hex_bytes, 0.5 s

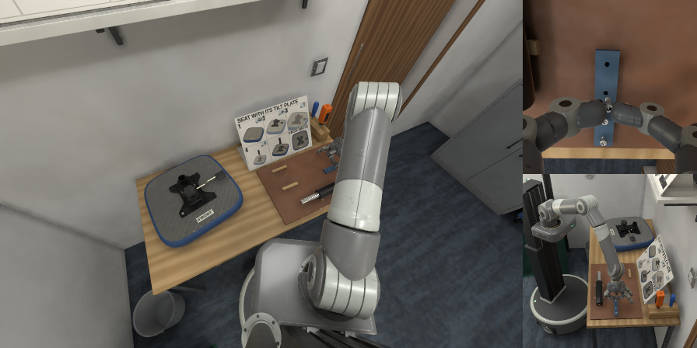R 389 862 620, -1 100 3, -43 -3 90, 3, tips 0 -15 159, 30 101 174, 0 11 161, -30 100 174. Base. Head 5 57. Camera 931, 0 84 54, 100 0 0

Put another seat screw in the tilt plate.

C978A974A7DE8357CBFF4800800800800800800800800800800800800800800800800800
